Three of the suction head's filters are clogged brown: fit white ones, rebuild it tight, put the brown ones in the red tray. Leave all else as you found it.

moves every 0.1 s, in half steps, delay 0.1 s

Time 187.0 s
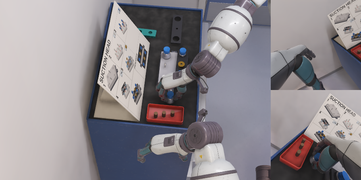C557 R531878481498600500401498512020t521539653i534579654m509579654e631798566 L518841396500600500600500492119t522514652i530370654m506370654e573827290

R494436521
R489422541
R486422557
R482432566
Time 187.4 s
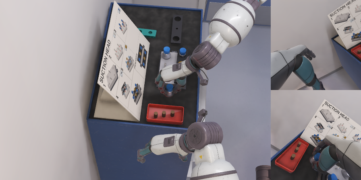C557 R529865487497600499401497512020t521539653i534579654m509580654e638798568 L518841396500600500600500492119t522514652i530370654m506370654e573827290

R481470575
R479508575502500499500e519544530
R484532557
R491534532
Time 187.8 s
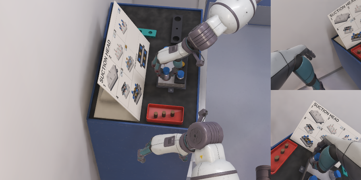C557 R525860501497600500401498511020t521539653i534579654m509580654e643805573 L518841396500600500600500492119t522514652i530370654m506370654e573827290

R497522509
hold
hold
hold
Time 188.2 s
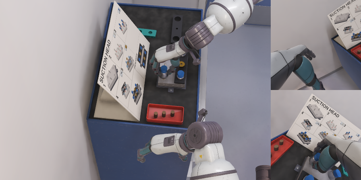C557 R524864504498600500401498511020t521539653i534579654m509580654e643806574 L518841396500600500600500492119t522514652i530370654m506370654e573827290

R501500502
R501504502
R502508499
R502510499
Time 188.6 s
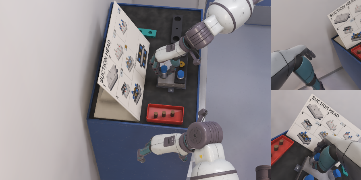C557 R525865504497600500401497511020t521539653i534579654m509580654e643806574 L518841396500600500600500492119t522514652i530370654m506370654e572827290

R502510499
R500512500
R500512500
R500512500
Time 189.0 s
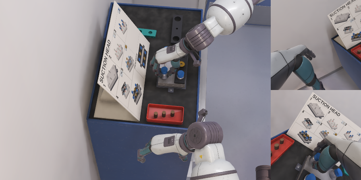C557 R525867504497600500401497511020t521539653i534579654m509580654e642807574 L518841396500600500600500492119t522514652i530370654m506370654e573827290

R500510500
R500510500
R500510500
R500512500
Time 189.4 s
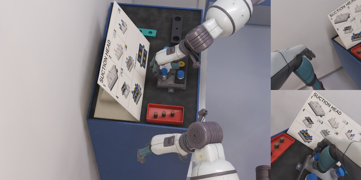C557 R525869504497600500401497511020t521539653i534579654m509580654e642808575 L518841396500600500600500492119t522514652i530370654m506370654e572827290

R500510500
R500506500
hold
hold
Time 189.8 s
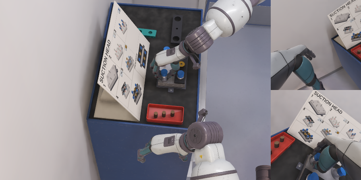C557 R525871504497600500401497511022t521537653i534580655m509580654e642808575 L518841396500600500600500492119t522514652i530370654m506370654e572827290

Rt500507498i499496499m500497499
Rt501500500i500500501m500499500
Rt500499500i500501500m500501500
hold
Rt500499500i500501499m500501500
Ri500501500m500501500
R500502500t500497500i500504500m500504500
Rt500496500i500504500m500504500
Rt500497500i500503500
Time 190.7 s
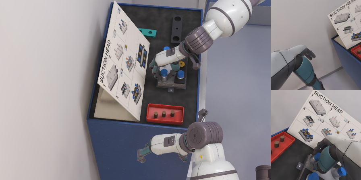C557 R525871504497600500401497511029t521534653i534584655m509584654e642808575 L518841396500600500600500492119t522514652i530370654m506370654e572827290

Rt500498500m500501500
R500486500m500499500
R500462500t500499500
R503442510
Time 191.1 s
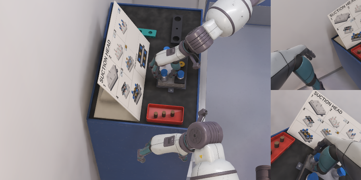C557 R525868504497600500401497511031t521533653i534585655m509584654e642807574 L518841396500600500600500492119t522514652i530370654m506370654e572827290

R506432525m500500501
R512444555t501495501i500504500m500504501
R520470588t501492500i500507500m500508500
R527496609t500491500i500508500m500509500
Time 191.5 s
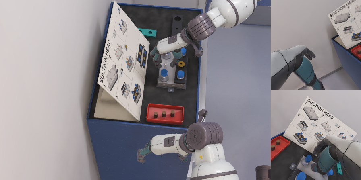C557 R526857511497600500401497511036t521530653i534587655m509586655e647807576 L518841396500600500600500492119t522514652i530370654m506370654e573827290

R527504615e556588541
R526504613e550588535
R525506611e544586528
R525512609
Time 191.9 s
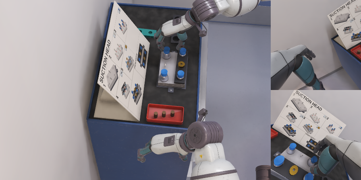C557 R533857538497600499401497511050t521523653i534593655m509594655e661830586 L518841396500600500600500492119t522514652i530370654m506370654e573827290

R525520611
R525528611
R525534609
R524536606
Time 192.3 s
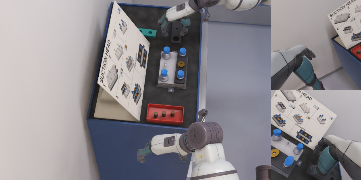C557 R538863561497600499401497511050t521523653i534593655m509594655e669848589 L518841396500600500600500492119t522514652i530370654m506370654e573827289

R523536602
R520534586
R514532559
R507524531
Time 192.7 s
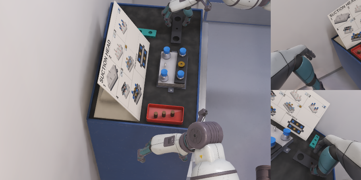C557 R542870579497600499401497511050t521523653i534593655m509594655e673862589 L518841396500600500600500492119t522514652i530370654m506370654e573827289

R502512512
hold
hold
hold
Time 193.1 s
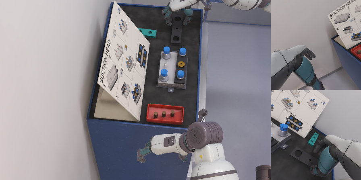C557 R542871580497600500401497511050t521523653i534593655m509594655e673863589 L518841396500600500600500492119t522514652i530370654m506370654e573827289

R501514498502502499500
R501528498
R501536498501500498500
R500532500t500502500i500498500m500498500
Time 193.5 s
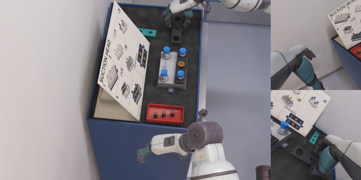C557 R542876580498600501401498512050t521523653i534593655m509594655e674865589 L518841396500600500600500492119t522514652i530370654m506370654e573827289

R500518500t500505500i500495500m500495500
R501506502m500491500
Rt500504500i500495500m500495500
Rt500502500i499498500m500499500
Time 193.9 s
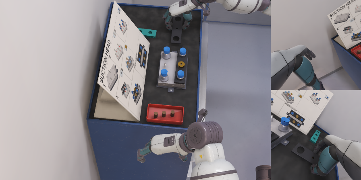C557 R542878580498600501401498512043t521525653i534589655m509589655e674867589 L518841396500600500600500492119t522514652i530370654m506370654e573827290

Rt501510498i499496499m500497498
Rt502517497i499493498m500494497
R499496498t502519496i499492498m500492497
R498476494t501519496i499491498m500491497
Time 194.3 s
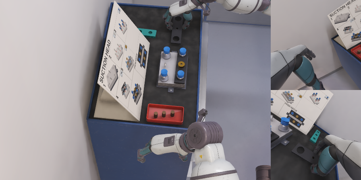C557 R542878580498600501401498512041t521527653i534589654m509589654e674867589 L518841396500600500600500492119t522514652i530370654m506370654e573827290

R495452485m499491498
R488434460
R482428432
R476432413
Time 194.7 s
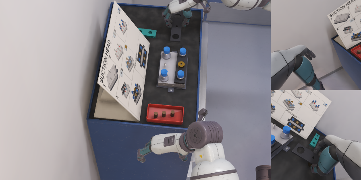C557 R540866573498600501401498512040t521527653i533588654m509588654e671855589 L518841396500600500600500492119t522514652i530370654m506370654e573826290

R472444402
R471462396e468418491
R471478392499500502500e467424487
R469490390e464424484
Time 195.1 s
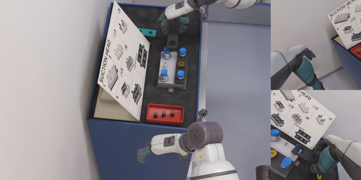C557 R534858551498600502401498512040t521527653i533588654m509588654e664836587 L518841396500600500600500492119t522514652i530370654m506370654e573827290

R469490390
R469496392
R472498400
R479510425
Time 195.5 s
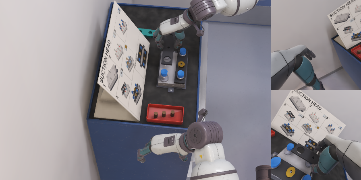C557 R528857529498600502401498512040t521527653i533588654m509588654e655818582 L518841396500600500600500492119t522514652i530370654m506370654e573827290

R488520453
R495518483
R499506498
hold
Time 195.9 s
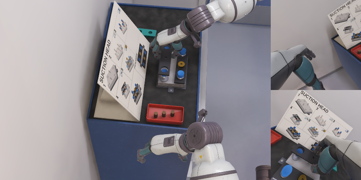C557 R526860523498600501401498512040t521527653i533588654m509588654e652815580 L518841396500600500600500492119t522514652i530370654m506370654e573827290

hold
hold
R498504499
R498508499500498500500
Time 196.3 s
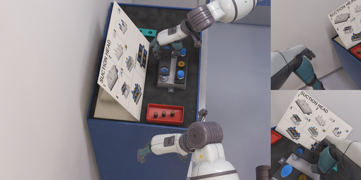C557 R526860523498600501401497512040t521527653i533588654m509588654e652815580 L518841396500600500600500492119t522514652i530370654m506370654e573827290

R499512498
R500512500
R500512500
R500510500
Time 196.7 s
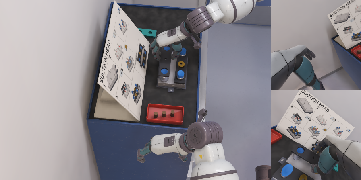C557 R526863522498600501401498511040t521527653i533588654m509588654e652816580 L518841396500600500600500492119t522514652i530370654m506370654e573827290

R500510500
R500510500
R500512500
R500510500
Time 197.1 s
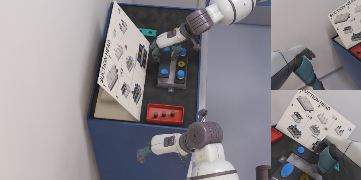C557 R526865522498600501401498511040t521527653i533588654m509588654e652817581 L518841396500600500600500492119t522514652i530370654m506370654e573827290

R500510500
R500510500
R500512500
R500510500
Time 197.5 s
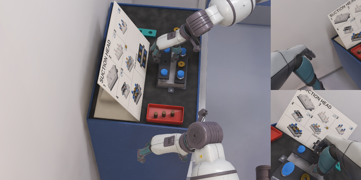C557 R526867522498600501401498511040t521527653i533588654m509588654e652818581 L518841396500600500600500492119t522514652i530370654m506370654e573827290

R500510500
R500510500
R500512500
R500512500
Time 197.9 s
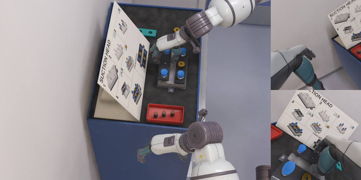C557 R526870522498600501401497511040t521527653i533588654m509588654e652818581 L518841396500600500600500492119t522514652i530370654m506370654e573827290

R502512499
R502512499
R500512500t500518496
R500510500
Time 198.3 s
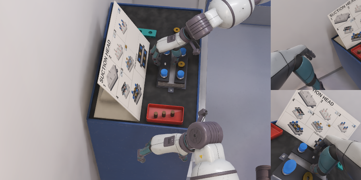C557 R526872522498600501401498511040t521527653i533588654m509588654e652819581 L518841396500600500600500492119t522514652i530370654m506370654e573827290

R500506500
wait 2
Rt500509499i500495500m500496499
Rt500499500i500499500m500499500
Ri500501500m500501500
hold
Rt500500499i500501500m500501500
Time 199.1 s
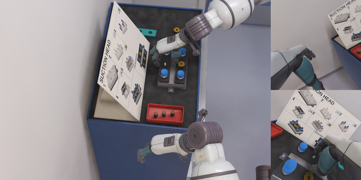C557 R526873522498600501401498511044t520525653i533590655m509590655e652819581 L518841396500600500600500492119t522514652i530370654m506370654e573827290

Rt500499500i500501500m500501500
R500490500
R500468500e499496498
R501442504t501503501i500496500m500496500
R503426511t501505501i500495500m500495500
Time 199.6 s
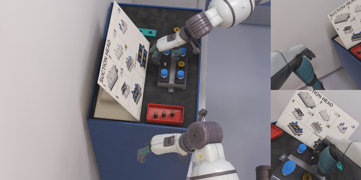C557 R526867523498600501401498511045t520525653i534590655m509590655e652819581 L518841396500600500600500492119t522514652i530370654m506370654e573827290

R510430534t501505500i500495500m500495500
R520458567t501501500i500499500m500499500
R527488594t501508498i500496499m500496498
R529506604t500501500i500499500m500499500
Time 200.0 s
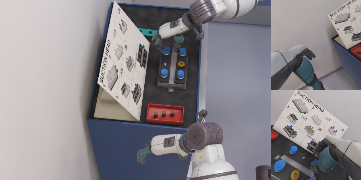C557 R530857535497600501401497511035t522530653i534585654m509586654e659824584 L518841396500600500600500492119t522514652i530370654m506370654e573827289

R529516602t500502500i500499500m500498500
R530526598t500507499i500496500m500496500
R528534594499502498500t500501500i500499500m500499500
R528540594t500499500i500501500m500501500
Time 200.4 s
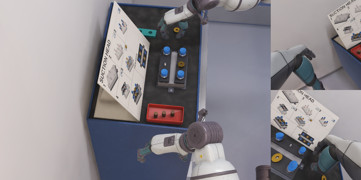C557 R536862555497600500401497511026t522536652i534582654m509582654e667843588 L518841396500600500600500492119t522514652i530370654m506370654e573827290

R527542594
R525540589
R522536573
R515532548
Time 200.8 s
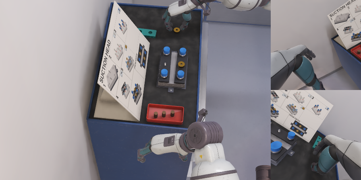C557 R541870574497600499401497512032t522532653i534585654m509584654e672860589 L518841396500600500600500492119t522514652i530370654m506370654e573827290

R508524525
R503512510
hold
R499500498
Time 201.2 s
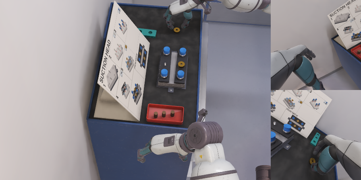C557 R542873577498600500401498512032t522532653i534585654m509584654e673864589 L518841396500600500600500492119t522514652i530370654m506370654e573827290

hold
hold
R500514500
R502528501
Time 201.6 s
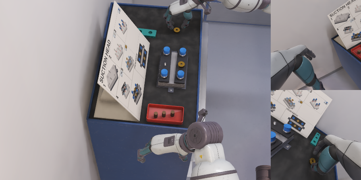C557 R542874577498600500401498512032t522532653i534585654m509584654e673864589 L518841396500600500600500492119t522514652i530370654m506370654e573827290

R502536501e512522498
R501530502i500499500m500499500
R500518500t500504500i500495500m500495500
R499508498501500502500t500507500i500492500
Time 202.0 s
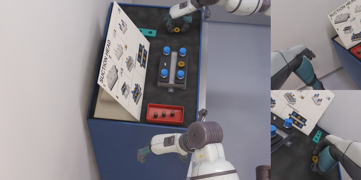C557 R542880577498600500401498512030t522532653i534583654m509583654e675868589 L518841396500600500600500492119t522514652i530370654m506370654e573827290

Rt500504500i500496500m500495500
R500500500t500503500i500495500m500495500
Rt500501500i500498500m500499500
Rt501508498i499495498m500497498
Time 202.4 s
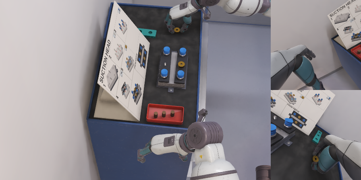C557 R542880577497600500401497512022t521535653i534578655m509578655e675868589 L518841396500600500600500492119t522514652i530370654m506370654e573827290

R499498498t501511497i499495498m500497498
R498478492
R494456481t501511498i499494499m500495499
R486442454t501512497i499493498
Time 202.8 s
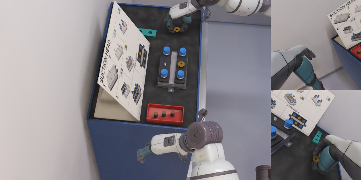C557 R542876575497600500401497512021t521537653i534578654m509578654e674865589 L518841396500600500600500492119t522514652i530370654m506370654e573827290

R479442425m500494498
R474442408t501514496i499492498m500493497
R473444404t502515496i499492498
R473446404
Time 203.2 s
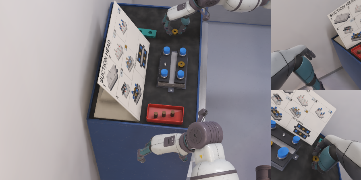C557 R537864558497600501401497512020t521537653i534578655m509578654e668846589 L518841396500600500600500492119t522514652i530370654m506370654e573827290

R471450404
R471464398e461408481
R470480394e456418478
R470494394
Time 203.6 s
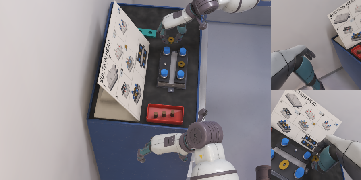C557 R531857537498600501401498512020t521537653i534578655m509578654e660826584 L518841396500600500600500492119t522514652i530370654m506370654e573827290

R470498402
R478510427
R489520455
R495518483
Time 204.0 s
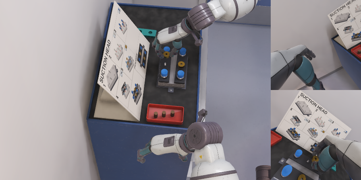C557 R527859520498600501401498512020t521537653i534578655m509578654e652814579 L518841396500600500600500493119t522514652i530370654m506370654e573827290

hold
hold
hold
hold
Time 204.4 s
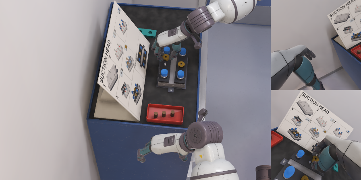C557 R526860520497600500401497512020t521537653i534578655m509578654e652814579 L518841396500600500600500492119t522514652i530370654m506370654e573827290

R500504500
R500508500
R499512498
R501510498
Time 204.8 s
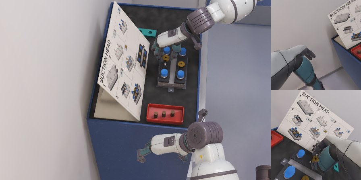C557 R526861520497600500401497512020t521537653i534578655m509578654e651814580 L518841396500600500600500492119t522514652i530370654m506370654e573827290

R501510498
R499510498
R499512498
R499510498
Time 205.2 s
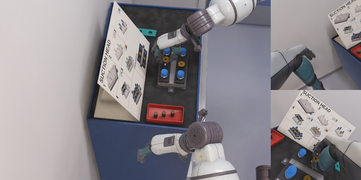C557 R526864519497600500401497512020t521537653i534578655m509578654e651815580 L518841396500600500600500492119t522514652i530370654m506370654e573827289

R499510498
R499510498
R500510500
R500510500t503516496
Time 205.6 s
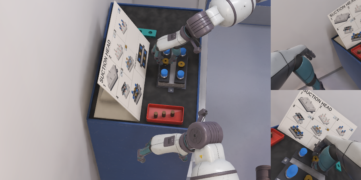C557 R526866519497600500401497512020t521537653i534578655m509578654e651815580 L518841396500600500600500492119t522514652i530370654m506370654e573827290

R500510500
R500510500
R500506500
hold
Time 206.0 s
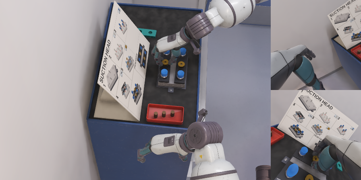C557 R526867519497600500401497512020t522538653i534578655m509578654e651816580 L518841396500600500600500492119t522514652i530370654m506370654e573827290

hold
Rt502511497i499493498m500495498
Rt501504499i500498499m500498499
Rt500499500i500501500m500501500
hold
Rt500499500i500501500m500501500
Rt500499500i500501500m500501500
Rt500497500i500503500m500503500
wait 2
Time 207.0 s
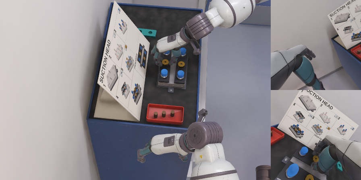C557 R526868519497600500401497512028t522534653i534582655m509582654e651816580 L518841396500600500600500492119t522514652i530370654m506370654e573827289

hold
R503500503
R517500522i499500500
R524498539
R496498537
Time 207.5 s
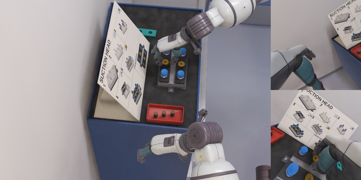C557 R528867522497600500401497512031t522533653i535587656m509583654e654820582 L518841396500600500600500492119t522514652i530370654m506370654e573827289

R465502515i499492498
R459500460i499495499
R475500418i500499500e451448471
R515498426t502502500
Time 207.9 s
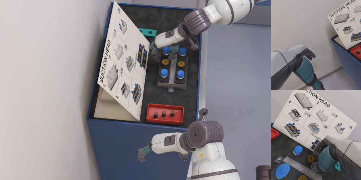C557 R524868523498600500401498512030t519531653i534582654m509583654e650815580 L518841397500600500600500492119t522514652i530370654m506370654e573826290

R545498470t506509499i500501500
R545500539
R526502584t500501500
R487504575m498490497
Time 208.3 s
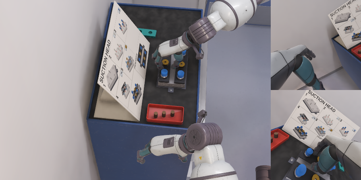C557 R529867515497600501401497511033t522533653i533582654m510592657e651816580 L518841395500600500600500493119t522514652i530370654m506370654e573827289

R460504533i498492499m499492498
R457500463i499493499m500499500
R476498415i500499500
R515498426
